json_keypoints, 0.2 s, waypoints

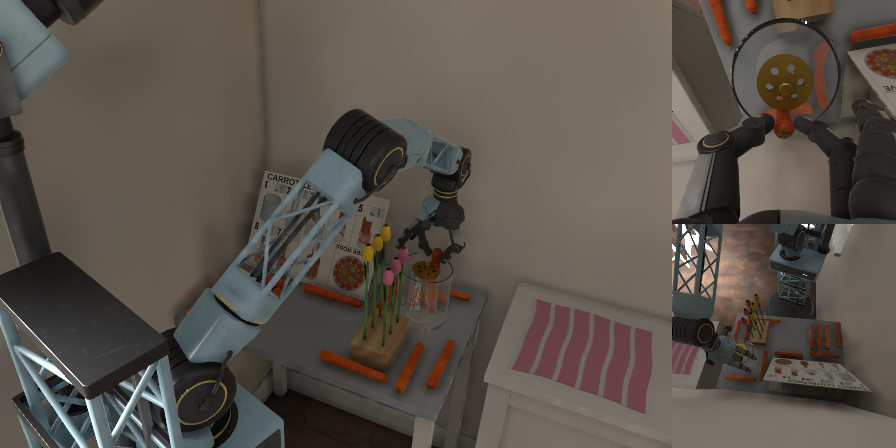R 855 8 931, 3 4 -100, -8 100 4, 24, tips 0 -25 176, 30 97 176, 0 23 177, -30 96 175. Base. Camera -316 -678 1806, 64 57 -51, 68 -74 2
{"arm": {"points": [851.3, 3.5, 1050.8, 856.9, -13.6, 930.1, 853.4, 30.5, 931.8], "thumb": [0.0, -24.9, 175.7], "index": [30.3, 96.8, 175.7], "middle": [0.0, 22.7, 177.5], "ring": [-30.3, 96.1, 175.0]}, "base": [0.0, 0.0, 0.000]}

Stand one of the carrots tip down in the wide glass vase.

{"arm": {"points": [851.3, 3.4, 1051.0, 857.3, -18.3, 930.1, 853.0, 35.1, 932.2], "thumb": [0.0, -30.2, 175.7], "index": [30.3, 115.3, 164.5], "middle": [0.0, 27.3, 177.4], "ring": [-30.3, 114.6, 164.2]}}
